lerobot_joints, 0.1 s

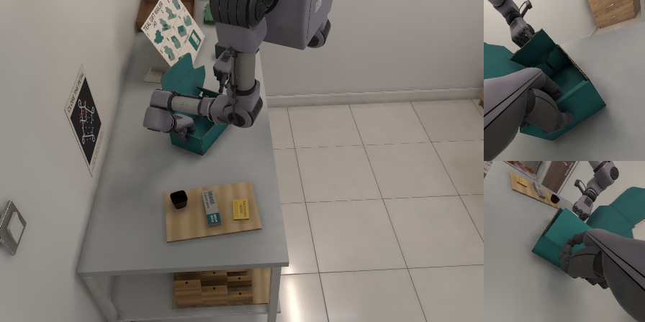R joints -11 16 98 61 -80 -85, 316 -224 97, 2 14 -99, 14 98 14, 0, tips 33 78 94, 26 110 121, 5 40 64, -11 38 59, -27 36 54. L joints -1 -10 82 32 -85 -99, 333 72 53, 0 -10 -99, 9 99 -10, 3, tips 14 -36 124, 21 -54 125, 5 -54 124, -12 -44 57, -28 -40 51. Torso joints 774. Base. Camera -337 1004 1110, 30 -62 -72, -91 -42 -2
{"right_j1.pos": -11.2, "right_j2.pos": 15.7, "right_j3.pos": 98.2, "right_j4.pos": 60.5, "right_j5.pos": -80.3, "right_j6.pos": -85.1, "right_grip.pos": 0, "right_thumb_x.pos": 33.1, "right_thumb_y.pos": 77.9, "right_thumb_z.pos": 94.3, "right_index_x.pos": 26.5, "right_index_y.pos": 110.4, "right_index_z.pos": 121.1, "right_middle_x.pos": 5.0, "right_middle_y.pos": 39.8, "right_middle_z.pos": 64.3, "right_ring_x.pos": -11.2, "right_ring_y.pos": 37.5, "right_ring_z.pos": 58.6, "right_little_x.pos": -26.9, "right_little_y.pos": 36.2, "right_little_z.pos": 54.3, "left_j1.pos": -1.4, "left_j2.pos": -10.4, "left_j3.pos": 82.0, "left_j4.pos": 32.3, "left_j5.pos": -85.0, "left_j6.pos": -99.3, "left_grip.pos": 3, "left_thumb_x.pos": 14.4, "left_thumb_y.pos": -36.5, "left_thumb_z.pos": 123.9, "left_index_x.pos": 21.1, "left_index_y.pos": -54.4, "left_index_z.pos": 124.5, "left_middle_x.pos": 5.0, "left_middle_y.pos": -54.0, "left_middle_z.pos": 124.0, "left_ring_x.pos": -11.8, "left_ring_y.pos": -43.8, "left_ring_z.pos": 56.5, "left_little_x.pos": -27.8, "left_little_y.pos": -40.3, "left_little_z.pos": 51.0, "t1.pos": 774.5, "forward.pos": 0.0, "left.pos": 0.0, "turn_left.pos": 0.0}

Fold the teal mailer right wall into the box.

{"right_j1.pos": -11.7, "right_j2.pos": 9.6, "right_j3.pos": 103.7, "right_j4.pos": 48.3, "right_j5.pos": -84.9, "right_j6.pos": -80.8, "right_grip.pos": 0, "right_thumb_x.pos": 33.1, "right_thumb_y.pos": 77.8, "right_thumb_z.pos": 94.2, "right_index_x.pos": 26.5, "right_index_y.pos": 111.9, "right_index_z.pos": 120.2, "right_middle_x.pos": 5.0, "right_middle_y.pos": 39.8, "right_middle_z.pos": 64.2, "right_ring_x.pos": -10.8, "right_ring_y.pos": 36.9, "right_ring_z.pos": 59.2, "right_little_x.pos": -26.9, "right_little_y.pos": 35.9, "right_little_z.pos": 54.9, "left_j1.pos": -1.2, "left_j2.pos": -10.1, "left_j3.pos": 79.4, "left_j4.pos": 33.0, "left_j5.pos": -83.5, "left_j6.pos": -100.1, "left_grip.pos": 0, "left_thumb_x.pos": 20.9, "left_thumb_y.pos": -77.8, "left_thumb_z.pos": 101.4, "left_index_x.pos": 19.0, "left_index_y.pos": -35.0, "left_index_z.pos": 114.9, "left_middle_x.pos": 5.0, "left_middle_y.pos": -36.4, "left_middle_z.pos": 114.3, "left_ring_x.pos": -11.9, "left_ring_y.pos": -43.3, "left_ring_z.pos": 56.5, "left_little_x.pos": -27.6, "left_little_y.pos": -40.4, "left_little_z.pos": 51.0, "t1.pos": 773.3, "forward.pos": 0.0, "left.pos": 0.0, "turn_left.pos": 0.0}
